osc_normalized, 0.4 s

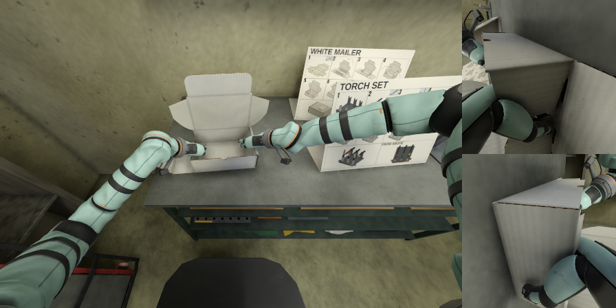R 569 -74 32, 69 3 -72, -6 100 -2, 23, tips 12 23 103, 17 59 105, 3 57 104. L 541 131 17, 65 12 -75, -9 99 9, 0, tips 12 -34 104, 18 -44 104, 2 -41 104. Base. Head 0 43. Camera 148 1 486, 63 0 -78, 0 -100 0

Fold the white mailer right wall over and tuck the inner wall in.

[-0.001, -0.004, 0.002, 0.000, 0.000, 0.000, 0.36, 0.004, -0.022, 0.007, 0.007, 0.015, 0.000, 0.005, -0.019, 0.007, -0.002, -0.001, 0.002, 0.000, 0.000, 0.000, 1.00, -0.007, -0.005, 0.000, 0.000, 0.000, 0.000, 0.000, 0.000, 0.000, 0.000, 0.000, 0.000, 0.000, 0.000]
